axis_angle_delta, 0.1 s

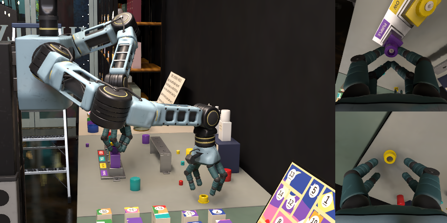R 522 -315 44, 6 5 -100, -68 74 0, 53, tips 18 -35 131, 19 34 131, -19 34 131, -19 -34 131. L 278 -61 103, 3 -7 -100, 81 58 -2, 20, tips 19 18 130, 19 -18 130, -19 -5 131, -19 5 131. Base. Camera 171 -1573 523, 18 97 -19, 98 -18 2

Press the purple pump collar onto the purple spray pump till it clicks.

right position: 0.0 0.0 0.0; gripper: 5.3; thumb: 0.0 0.0 0.0; index: 0.0 0.0 0.0; middle: 0.0 0.0 0.0; ring: 0.0 0.0 0.0
left position: 0.0 0.1 -0.3; rotation: -0.52 -0.83 0.22 0.1; gripper: 0.5; thumb: 0.0 -1.9 -0.8; index: 0.1 3.1 -1.7; middle: 0.0 3.0 -2.1; ring: 0.0 -3.0 -2.1
base: 0.0 0.0 0.0
